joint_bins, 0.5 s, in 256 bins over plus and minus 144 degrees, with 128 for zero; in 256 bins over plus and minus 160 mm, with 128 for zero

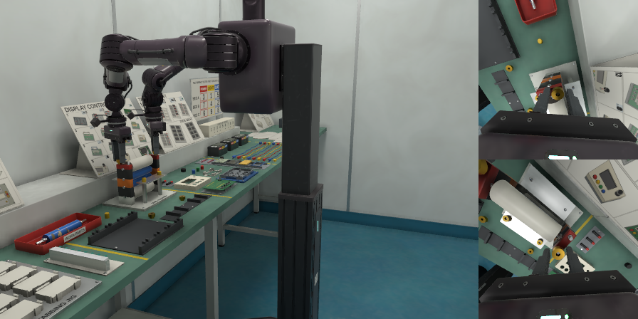R joints 103 19 -127 88 -58 14 -65, 516 -109 181, 0 0 -100, 69 -72 0, 32. L joints 92 13 -111 69 -72 9 36, 555 69 182, 0 0 -100, 93 -36 0, 32. Torso joints 851. Base. Camera -420 1302 525, 37 -90 -22, -93 -38 -1

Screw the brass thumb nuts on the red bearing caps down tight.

129 127 127 129 129 128 75 75 128 128 128 128 129 128 182 75 129 128 128 128
